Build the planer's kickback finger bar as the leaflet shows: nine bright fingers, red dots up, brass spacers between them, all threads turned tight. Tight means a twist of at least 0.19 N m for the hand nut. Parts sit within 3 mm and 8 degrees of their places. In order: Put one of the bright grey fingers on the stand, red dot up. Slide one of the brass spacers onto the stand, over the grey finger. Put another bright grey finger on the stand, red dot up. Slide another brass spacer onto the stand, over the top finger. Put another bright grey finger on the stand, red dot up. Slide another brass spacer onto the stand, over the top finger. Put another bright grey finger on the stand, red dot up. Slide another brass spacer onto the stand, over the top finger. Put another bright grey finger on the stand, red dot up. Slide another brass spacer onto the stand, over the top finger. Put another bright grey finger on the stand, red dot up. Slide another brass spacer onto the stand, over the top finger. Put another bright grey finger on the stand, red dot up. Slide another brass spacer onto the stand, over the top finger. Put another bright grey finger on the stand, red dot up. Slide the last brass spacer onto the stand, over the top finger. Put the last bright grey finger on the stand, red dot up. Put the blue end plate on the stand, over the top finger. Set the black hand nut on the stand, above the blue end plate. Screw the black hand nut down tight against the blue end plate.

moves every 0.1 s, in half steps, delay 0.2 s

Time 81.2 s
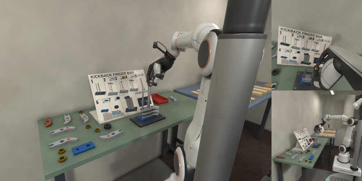C517 R523556455471595487475505597009t524545655i525588656m509565588r486562579l469559572e551501329

R503576499t501509496i502490495m500500501
R502590501t500511496i502488494
R502594501t500512495i502487493
R502588501t501514494i503486493
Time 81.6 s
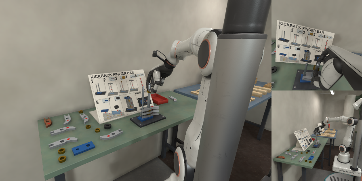C517 R523567455472595487474505597009t525545655i525588656m509565589r486562579l469559572e551501329

R502574501t501515494i503485493
R502550501502502501500
R502532501t500515494i502485492
R500516500t500513494i502487493m500500499
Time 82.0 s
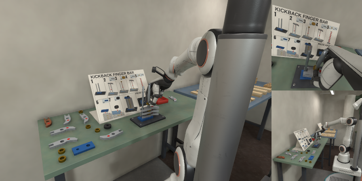C517 R523586454471595487474506596009t525545655i526587656m509565589r486562579l469559572e551501332

Rt500514494i503486493
Rt500515494i503485492
hold
Rt499511496i501489494
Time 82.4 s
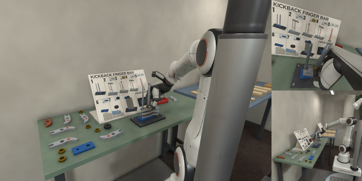C517 R524589455471595488475505597009t526545654i526587656m509565589r486562579l469559572e551501332

R502504501t500504499i501496499
Rt500499500i501500500
Rt500498500i501501500
R502502501t499498500i500503500
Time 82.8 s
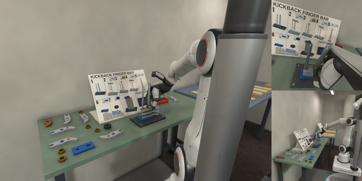C517 R524589455471595488475505597009t526545654i525587656m509565588r486562579l469559572e551501332

R502500501t499497500
R503492499t499494502i499506500m500499503r500499502l500499502
R504474499t498491500i498509500m500498509r500500505
R506448502t498493501m500497510r500499506l501497507
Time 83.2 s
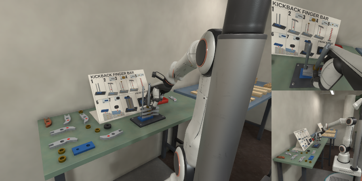C517 R524590455471595488475505597013t526542654i526590656m509565588r486562579l469559572e551501332

R504416501t499497499m500499510r500497509l501499504
R501392498m500500507r500497507l501498507
R501372498m500500505r500499503l501499506
R502366501r500500503l501499505
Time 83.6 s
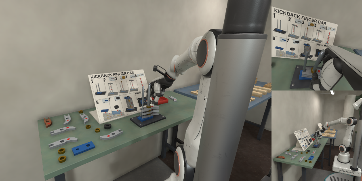C517 R525580455471595488475505597024t524534655i524599656m509561600r486559587l469557578e551501330

R506368508497502501500
R514384521497510501500m500500501r500499502
R537444556497526501500r500499502
R558502590497542501500r500499501
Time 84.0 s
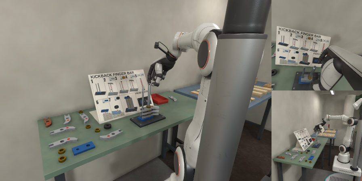C517 R526552456471595489477504597025t524534654i524599656m509561605r486558592l469555584e551501329

R567542605499552502500
R566550603502552501500
R565552600503552499500
R566554603503554499500
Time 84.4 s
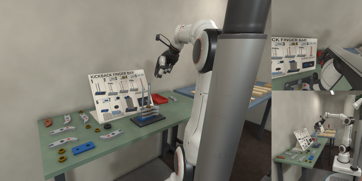C517 R536548473468595496504506600024t524534654i524599656m509561605r486557594l470555584e552500340

R564554602503554499500
R567556601503554499500
R565558600503554497500
R561560599503552497500
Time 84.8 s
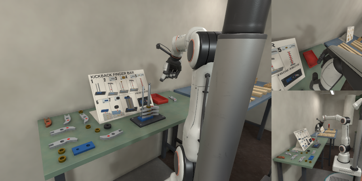C517 R550559495468594507541507591024t524534654i524599656m509561605r486557594l470555584e553501355

R561562599503554497500
R562562597505552497500
R558562594505550497500
R557566591503550497500
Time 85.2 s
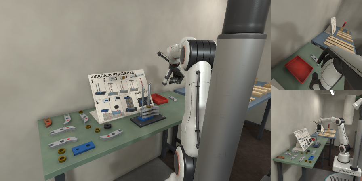C517 R564572517473595518573507568024t524534654i524599656m509561605r486557594l470555584e554506376

R546578573503542497500
R532586552503530497500
R518576529503516499500
R507556513503506499500
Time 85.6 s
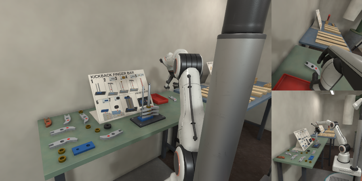C517 R576587536482595527592506540024t524534654i524599656m509561605r486557594l470555584e555519398

R502528501
hold
hold
hold
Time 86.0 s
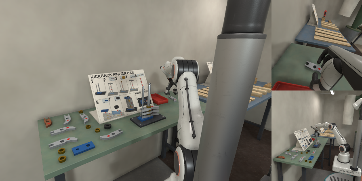C517 R579600541484595529594506533024t524534654i524599656m509561605r486557594l470555584e555524404

hold
R513512512
R526528525
R524544522
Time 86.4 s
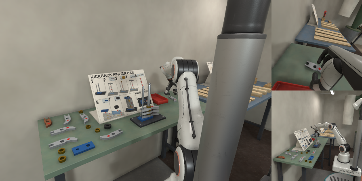C517 R579600541485594529594505533024t524534654i524599656m509561605r486557594l470555584e555524404

R511544512
R505534504
R503522499
R501510496
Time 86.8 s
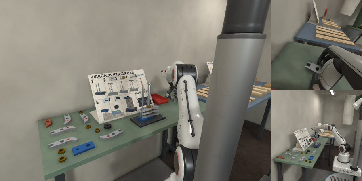C517 R583609545484595528594506533024t524534654i524599656m509561605r486557594l470555584e556529409

R499506496i499501501
hold
Ri499502501
Rt500504500i499499501
Rt500506500i500496501
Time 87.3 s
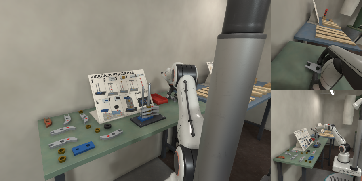C517 R583610546485594529594505533024t524534654i524598655m509561605r486557594l470555584e557530410

hold
Rt500499500i500496501
Rt500497500i500496501
hold
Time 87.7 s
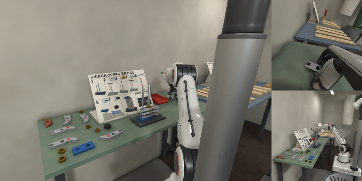C517 R584611545485594529594505533017t524539654i524594655m509561605r486557594l470555584e557530410

Rt500501500i500501501
Rt500506499i500498499m500500498r500500499l501500499
Rt501512497i501492497m500500496r500500496l501501497
Rt502517494i503485494m500500495r500500496l501501496
R497500497t502516494i503485494m500500495r500500496l501501496
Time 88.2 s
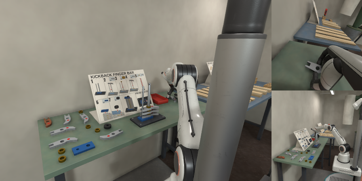C517 R584611545485594529594505533017t524538654i525591655m509561605r486557593l470555584e557530410

R497490497t502517494i503483493m500500495r500500496l501501497
R498476499t501516494m500500496r500501496l501501497
R499456497t501514495i502484493m500500496r500501496l500501497
R497436491500496500500t501515494i503483492m500500496r500501496l500501497
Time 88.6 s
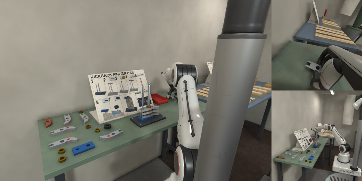C517 R583611545485595529594505533013t525541654i525591656m509562598r486557588l470557579e557530410

R486416477500486500500t501516494m500500496r500501496l500501497
R477402461500476500500m500501496r500501496l500501497
R462400440500464500500r499501497
R451406424500452500500m500502498r499502498
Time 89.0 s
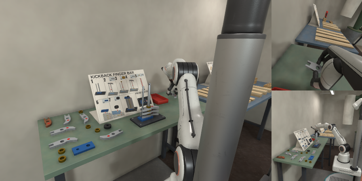C517 R582599543483594528593505537013t525541654i525591656m509562593r486558583l470558575e556525406

R445412415500448500500
R443412415499446502500
R445412415497446501500
R445412415497448501500
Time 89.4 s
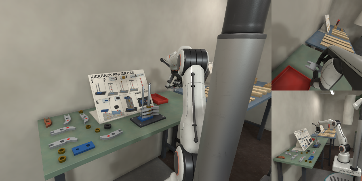C517 R572579529476595522577504564014t524541654i525591656m509564589r486560580l469559573e556511386

R444412417499448502500
R441412416499444502500
R441418414497444503500
R439422409497444503500
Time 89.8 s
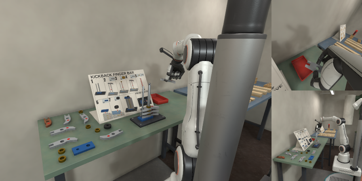C517 R560561510470595512546504589014t524541654i525591656m509564589r486560580l469559573e555503368

R437434409497442501500
R432444403497438501500
R429458400495438503500
R428474397495438503500
